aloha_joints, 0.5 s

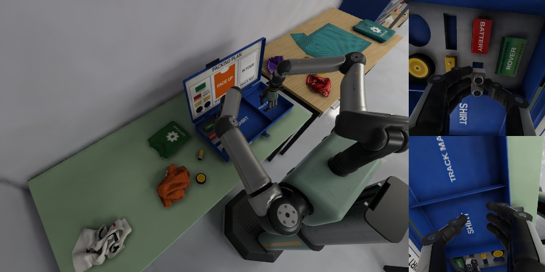R joints 124 51 -130 106 -73 17 -32, 509 -338 150, -1 0 -100, -99 13 1, 34, tips 0 -27 145, 23 25 147, 0 25 147, -23 25 147. L joints 99 -9 -117 57 -70 22 -21, 600 -55 74, 0 0 -100, 100 2 0, 20, tips 0 21 145, 23 -16 146, 0 -16 146, -23 -16 146. Torso joints 702. Base. Camera 170 489 1053, 39 -35 -85, -64 -77 3
[1.730, -0.153, -2.041, 1.001, -1.227, 0.389, -0.361, 0.15, 0.000, 0.021, 0.145, 0.023, -0.016, 0.146, 0.000, -0.016, 0.146, -0.023, -0.016, 0.146, 2.165, 0.892, -2.271, 1.849, -1.273, 0.289, -0.566, 0.27, 0.000, -0.027, 0.145, 0.023, 0.025, 0.147, 0.000, 0.025, 0.147, -0.023, 0.025, 0.147, 0.702, 0.000, 0.000, 0.000]

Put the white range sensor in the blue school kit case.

[1.706, -0.157, -2.052, 0.988, -1.211, 0.376, -0.364, 0.04, 0.000, 0.011, 0.141, 0.023, -0.010, 0.145, 0.000, -0.011, 0.145, -0.023, -0.011, 0.145, 2.165, 0.892, -2.271, 1.849, -1.273, 0.289, -0.566, 0.27, 0.000, -0.026, 0.145, 0.023, 0.025, 0.147, 0.000, 0.024, 0.146, -0.023, 0.024, 0.147, 0.702, 0.000, 0.000, 0.000]
